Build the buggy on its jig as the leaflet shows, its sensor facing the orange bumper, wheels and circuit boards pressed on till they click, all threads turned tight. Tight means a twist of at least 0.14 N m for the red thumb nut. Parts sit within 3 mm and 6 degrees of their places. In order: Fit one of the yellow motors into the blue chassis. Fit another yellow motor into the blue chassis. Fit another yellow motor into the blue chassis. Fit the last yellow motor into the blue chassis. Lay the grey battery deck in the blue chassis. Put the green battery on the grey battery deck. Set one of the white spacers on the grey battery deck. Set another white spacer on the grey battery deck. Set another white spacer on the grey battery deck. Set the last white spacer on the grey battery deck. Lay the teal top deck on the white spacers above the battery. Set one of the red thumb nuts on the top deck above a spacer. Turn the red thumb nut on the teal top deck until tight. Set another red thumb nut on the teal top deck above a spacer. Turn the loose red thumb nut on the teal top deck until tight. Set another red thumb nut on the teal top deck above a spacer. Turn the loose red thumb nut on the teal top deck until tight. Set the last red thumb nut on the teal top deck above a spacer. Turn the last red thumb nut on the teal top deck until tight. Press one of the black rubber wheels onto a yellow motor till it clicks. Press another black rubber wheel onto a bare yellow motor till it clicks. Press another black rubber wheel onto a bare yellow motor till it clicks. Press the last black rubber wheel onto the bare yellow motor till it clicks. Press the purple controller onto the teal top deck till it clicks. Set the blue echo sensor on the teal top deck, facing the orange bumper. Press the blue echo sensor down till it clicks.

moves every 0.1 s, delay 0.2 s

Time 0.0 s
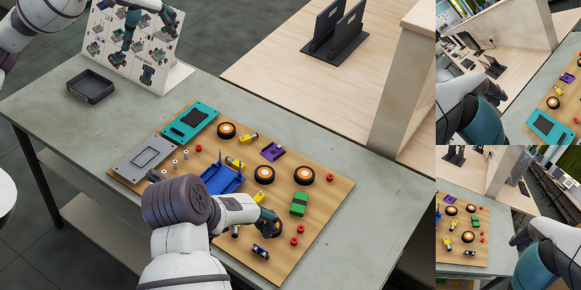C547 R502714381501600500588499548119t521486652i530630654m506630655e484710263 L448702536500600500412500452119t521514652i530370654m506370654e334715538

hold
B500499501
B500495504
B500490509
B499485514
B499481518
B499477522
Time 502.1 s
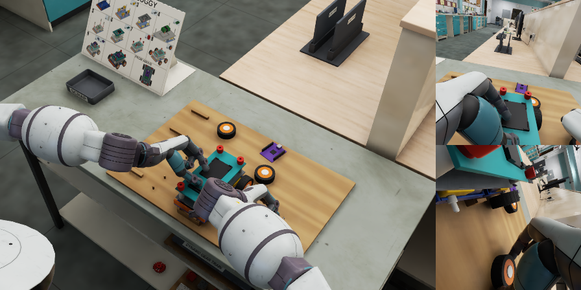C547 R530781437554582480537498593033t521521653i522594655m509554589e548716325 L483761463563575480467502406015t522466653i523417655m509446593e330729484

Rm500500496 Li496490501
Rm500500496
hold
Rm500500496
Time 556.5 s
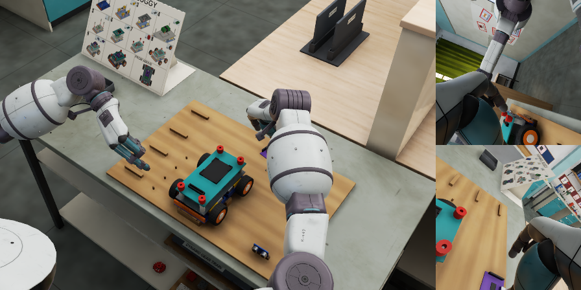C547 R533763503521596517439499579043t521514653i521602655m509554593e532730365 L442752472558581493466532588048t522489653i521396655m508445593e306758474

R506533503501496497500e499514502 L483484501493473512500
R502530500 L483484501493473512500
R500523499 L483483501493473513500
R500515499500500500500 L484484502493473513500
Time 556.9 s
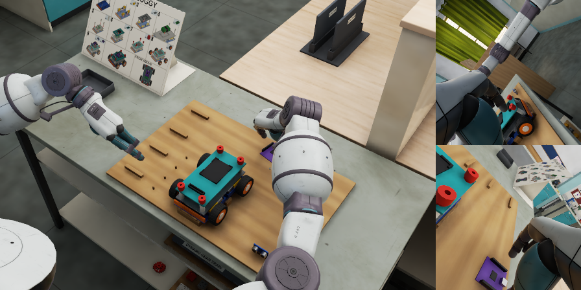C547 R537774506523595520432501574043t521514653i521602655m509554593e530734369 L435747473544590503433531568048t522489653i521396655m508445593e296749472

R500507499 L484484502493473513500
L484484502493473513500
L484484502493473513500e498480500
L485485503493473513500
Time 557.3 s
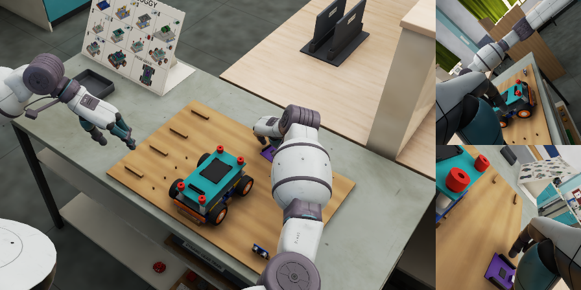C547 R536780506523595520432501574043t521514653i521602655m509554593e531738368 L426739474521598507406518528048t522489653i521396655m508445593e290739470

L487486503494476511500
L490489502495481509500
L493496502497488507500
L496504501499493504500
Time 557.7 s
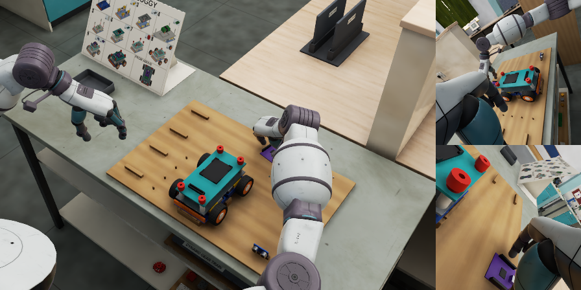C547 R537780506523595520432501574043t521514653i521602655m509554593e531738368 L420734474505600502400505497048t522489653i521396655m508445593e291733471

L498507500500497502500
L499504500
hold
hold
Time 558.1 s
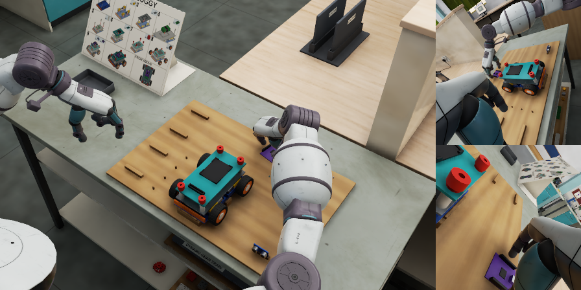C547 R536780506523595520432501574043t521514653i521602655m509554593e531738368 L419735475499600500401499487048t522489653i521396655m508445593e292732471

hold
hold
L500500499
L499499498
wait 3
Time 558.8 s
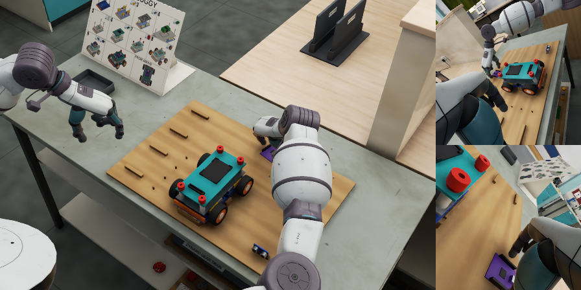C547 R537780506523595520432501574043t521514653i521602655m509554593e531738368 L418735474499600501401499487048t522489653i521396655m508445593e292732471

R500498501501500500500 L500500500
R500495502503500499500
R500492502503501499500
R501493502503501499500
R501495501
